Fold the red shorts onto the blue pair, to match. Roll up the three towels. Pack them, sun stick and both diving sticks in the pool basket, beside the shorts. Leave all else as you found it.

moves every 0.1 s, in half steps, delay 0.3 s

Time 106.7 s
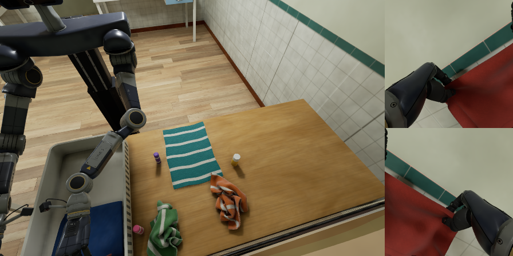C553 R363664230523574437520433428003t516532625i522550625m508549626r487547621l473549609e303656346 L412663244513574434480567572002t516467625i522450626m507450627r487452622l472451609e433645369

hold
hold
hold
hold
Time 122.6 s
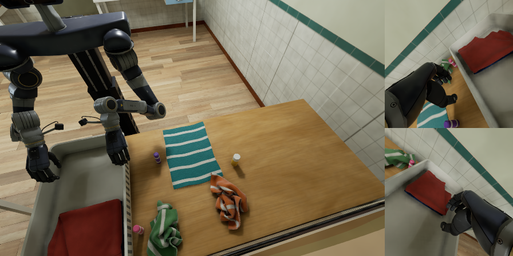C553 R353675322502600491526491404040t515519624i521574625m504574625r487574621l473576609e286674374 L415675339502600492474509596040t515481624i521426625m504426625r488425621l472423609e445679413

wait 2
B499502500
R500500502 B496506500
B492513500
B488521500
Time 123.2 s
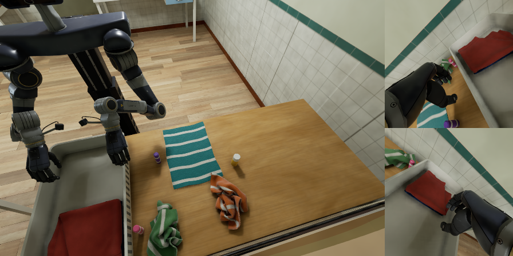C553 R353675322502600491526491404040t515519624i521574625m504574625r487574621l473576609e287674374 L415675339503600492474509596040t515481624i521426625m504426625r488425621l472423609e445679413

R506496509 B484528500
B480534499
B477539499
B474544500
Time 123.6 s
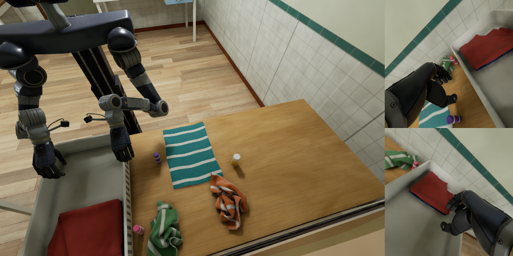C553 R359675329503600491526491404040t515519624i521574625m504574625r487574621l473576609e294674381 L422675347503600492474509596040t515481624i521426625m504426625r488425621l472423609e452679421

B472549500
B470553499
B468555499
B466557499
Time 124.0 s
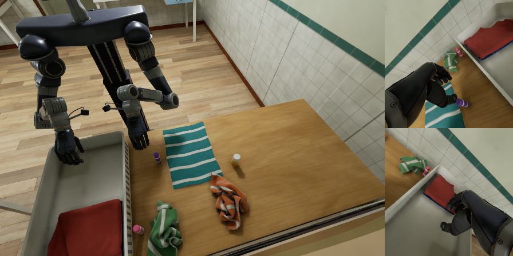C553 R375675346502600491526491404040t515519624i521574625m504574625r487574621l473576609e309674398 L437675363503600492474509596040t515481624i521426625m504426625r488425621l472423609e467679437

B465559499
B465560499
B465559500
B466558500
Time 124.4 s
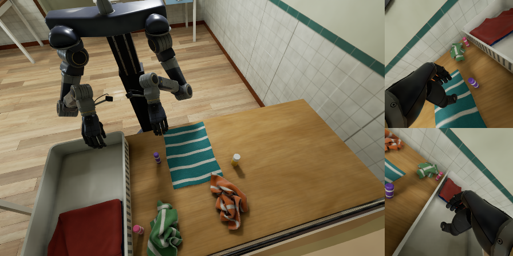C553 R395675367502600491526491404040t515519624i521574625m504574625r487574621l473576609e329674420 L458675384502600492474509596040t515481624i521426625m504426625r488425621l472423609e487679458

B468556499
B469553499
B471549500
B474545500
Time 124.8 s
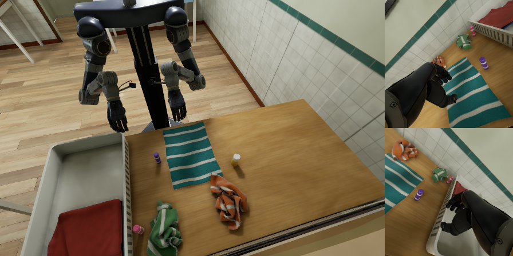C553 R416675389502600491526491404040t515519624i521574625m504574625r487574621l473576609e350674441 L479675406502600491475509596040t515481624i521426625m504426625r488425621l472423609e508679479

B477540499
B480534499
B484528500
B487522500
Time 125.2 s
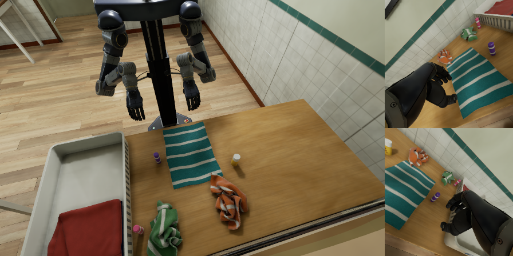C553 R432675406502600491526491404040t515519624i521574625m504574625r487574621l473576609e366674458 L495675423502600491475509596040t515481624i521426625m504426625r488425621l472423609e525679496

B491515500
B496507500
hold
hold
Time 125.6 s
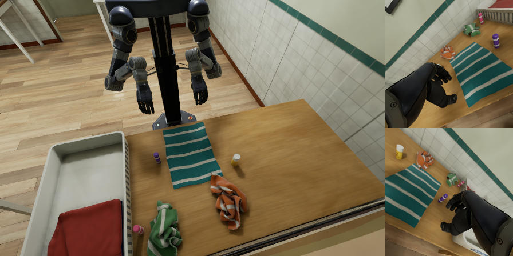C553 R441675415502600491526491404040t515519624i521574625m504574625r487574621l473576609e374674467 L503675431502600491475509596040t515481624i521426625m504426625r488425621l472423609e533679504

hold
hold
hold
hold
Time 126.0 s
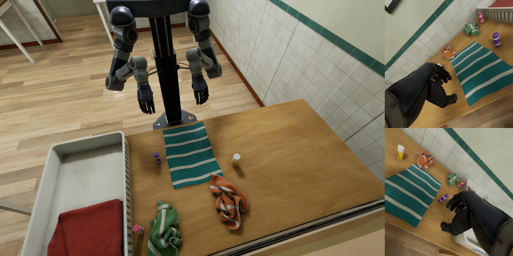C553 R440675414502600491525491404040t515519624i521574625m504574625r487574621l473576609e375674467 L503675431502600492475509596040t515481624i521426625m504426625r488425621l472423609e533679505

hold
hold
R522526499503500495500t500496500i500504500m500504500r500505500l500505500 L501526494501500506500t500504500i500496500m500495500r500496500l500495500
R547552498507500492500t500490500i500510500m500510500r500511500l500508500 L504552489502500510500t500510500i500490500m500490500r500490500l501492500
